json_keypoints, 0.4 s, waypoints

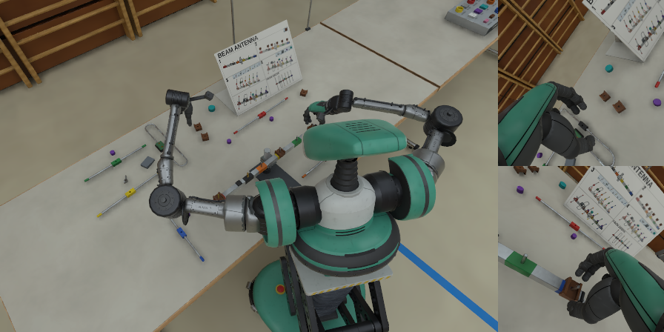R 536 -87 123, -1 0 -100, 88 47 -1, 41, tips 15 19 124, 23 75 125, 6 74 125, -10 41 65, -21 39 59. L 586 409 225, 0 -1 -100, -100 -1 0, 44, tips 15 -18 124, 24 -76 125, 6 -77 125, -10 -40 66, -21 -39 59. Base. Camera -353 353 1157, 58 -11 -81, -20 -98 -2
{"right": {"points": [536.5, -86.1, 243.3, 508.8, -100.8, 123.5, 562.7, -72.2, 123.1], "thumb": [14.6, 18.6, 124.5], "index": [23.4, 74.7, 125.1], "middle": [6.2, 74.4, 125.1], "ring": [-10.0, 40.7, 65.2], "little": [-21.4, 39.4, 59.1]}, "left": {"points": [586.2, 409.5, 344.5, 554.5, 408.5, 224.5, 618.1, 408.9, 224.5], "thumb": [14.5, -17.6, 124.0], "index": [23.6, -76.0, 125.3], "middle": [6.3, -76.5, 125.4], "ring": [-9.6, -40.2, 65.7], "little": [-21.0, -38.7, 59.2]}, "base": [0.0, 0.0, 0.000]}

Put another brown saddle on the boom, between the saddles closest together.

{"right": {"points": [552.7, -218.8, 303.7, 523.0, -227.6, 183.9, 581.4, -210.4, 183.6], "thumb": [14.6, 18.7, 124.5], "index": [23.4, 74.8, 125.0], "middle": [6.1, 73.8, 125.0], "ring": [-10.0, 39.8, 65.7], "little": [-20.8, 39.5, 58.8]}, "left": {"points": [659.5, 371.7, 225.8, 627.6, 370.0, 105.7, 691.9, 372.7, 105.9], "thumb": [14.6, -17.5, 124.0], "index": [23.6, -76.2, 125.3], "middle": [6.3, -76.3, 125.4], "ring": [-9.6, -40.3, 65.5], "little": [-20.8, -38.8, 59.2]}, "base": [0.0, -0.1, 0.000]}
